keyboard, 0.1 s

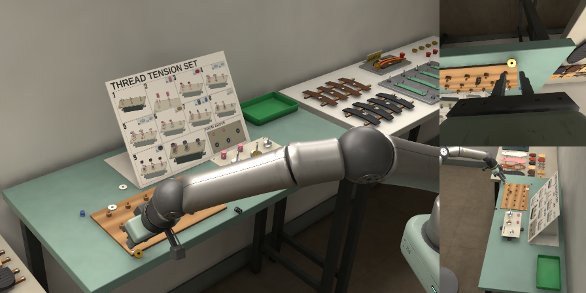R -149 785 918, -38 83 42, -74 0 -67, 28. Base. Camera 1685, 2 50 86, 100 -4 0

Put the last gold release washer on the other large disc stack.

> f6 q2
